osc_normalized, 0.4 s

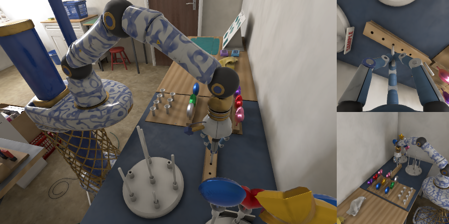R 629 -158 132, 1 0 -100, -1 100 0, 3, tips 0 -9 147, 8 4 148, -9 4 148. Base. Camera 601 -533 600, -23 73 -64, 97 24 -7

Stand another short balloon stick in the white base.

[-0.034, 0.012, 0.116, 0.000, 0.000, 0.000, 1.00, 0.000, 0.000, 0.000, 0.000, 0.000, 0.000, 0.000, 0.000, 0.000, 0.000, 0.000, 0.000]
